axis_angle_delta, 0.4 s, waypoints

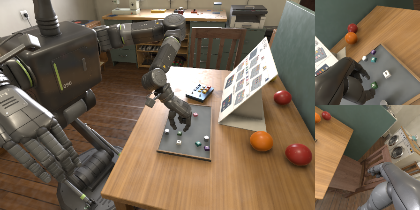R 410 -294 289, 0 0 -100, 100 0 0, 96, tips 15 -12 123, 21 106 124, 4 106 125, -13 107 122, -28 104 102. L 497 113 43, 0 0 -100, -98 -21 0, 13, tips 15 -27 124, 15 -67 126, 6 -44 74, -10 -40 66, -22 -39 60. Camera 704 -387 560, -42 68 -60, 87 50 -4

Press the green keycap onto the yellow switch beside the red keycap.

left position: 0.0 0.2 0.0; gripper: 1.3; thumb: 0.0 0.0 0.0; index: -0.1 0.0 0.0; middle: 0.0 0.0 0.0; ring: 0.0 0.0 0.0; little: 0.1 0.1 -0.1
